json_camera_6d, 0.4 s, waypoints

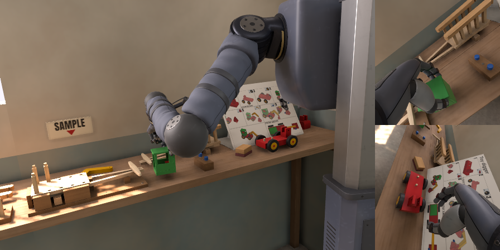R 477 -84 1352, 5 94 33, -100 7 -4, 45, tips 15 17 124, 23 77 125, 6 77 126, -10 40 66, -22 39 59. L -67 87 1077, 23 93 28, 27 21 -94, 49, tips 15 -13 125, 24 -77 126, 5 -77 125, -10 -40 61, -21 -40 55. Base. Camera 443, -7 -97 -24
{"right": {"position": [0.477, -0.084, 1.352], "rotation": [0.063, 0.330, -0.942, -0.997, 0.072, -0.041], "gripper": 0.045, "thumb": [0.015, 0.017, 0.124], "index": [0.023, 0.077, 0.125], "middle": [0.006, 0.077, 0.126], "ring": [-0.010, 0.040, 0.066], "little": [-0.022, 0.039, 0.059]}, "left": {"position": [-0.067, 0.087, 1.077], "rotation": [0.934, -0.290, 0.208, 0.275, 0.213, -0.938], "gripper": 0.049, "thumb": [0.015, -0.013, 0.125], "index": [0.024, -0.077, 0.126], "middle": [0.005, -0.077, 0.125], "ring": [-0.010, -0.040, 0.061], "little": [-0.021, -0.040, 0.055]}, "base": [0.000, 0.000, 0.000]}

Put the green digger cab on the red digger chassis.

{"right": {"position": [0.454, -0.084, 1.366], "rotation": [-0.183, 0.299, -0.936, -0.981, 0.011, 0.196], "gripper": 0.045, "thumb": [0.014, 0.016, 0.125], "index": [0.023, 0.077, 0.125], "middle": [0.007, 0.077, 0.126], "ring": [-0.010, 0.040, 0.066], "little": [-0.021, 0.039, 0.059]}, "left": {"position": [-0.033, 0.047, 1.089], "rotation": [0.972, -0.228, -0.052, 0.005, 0.240, -0.971], "gripper": 0.034, "thumb": [0.016, -0.040, 0.119], "index": [0.023, -0.062, 0.123], "middle": [0.006, -0.062, 0.122], "ring": [-0.010, -0.040, 0.058], "little": [-0.021, -0.041, 0.052]}, "base": [0.000, 0.000, 0.000]}
